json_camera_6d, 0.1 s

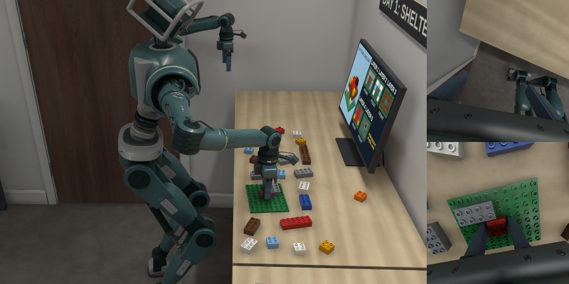R 181 169 1597, 1 88 47, 4 47 -88, 39. L 63 -369 2234, 2 88 48, 13 47 -87, 110. Base. Camera 934, -1 -88 -47
{"right": {"position": [0.181, 0.169, 1.597], "rotation": [0.999, -0.031, 0.033, 0.044, 0.466, -0.884], "gripper": 0.039}, "left": {"position": [0.063, -0.369, 2.234], "rotation": [0.992, -0.075, 0.104, 0.127, 0.470, -0.874], "gripper": 0.110}, "base": [0.000, 0.000, 0.000]}

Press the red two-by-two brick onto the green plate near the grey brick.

{"right": {"position": [0.181, 0.168, 1.597], "rotation": [0.999, -0.032, 0.033, 0.044, 0.465, -0.884], "gripper": 0.039}, "left": {"position": [0.063, -0.368, 2.235], "rotation": [0.992, -0.075, 0.104, 0.127, 0.470, -0.874], "gripper": 0.110}, "base": [0.000, 0.000, 0.000]}
